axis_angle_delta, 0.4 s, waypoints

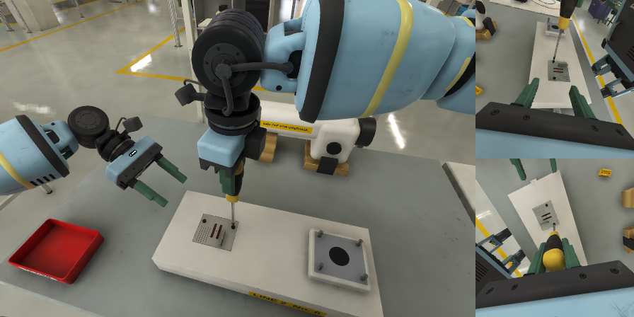R 408 40 233, 1 1 -100, 95 -30 1, 29. L 447 182 137, -28 -80 -53, -95 32 1, 60. Base. Head 6 45. Camera 163 8 527, 71 7 -70, 10 -99 0

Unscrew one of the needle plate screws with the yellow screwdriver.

right position: -0.2 0.0 0.0; rotation: 0.01 0.01 -1.00 54.2; gripper: 0.0
left position: -0.1 0.0 0.0; rotation: 0.86 -0.24 -0.45 0.8
base: 0.0 0.0 0.0
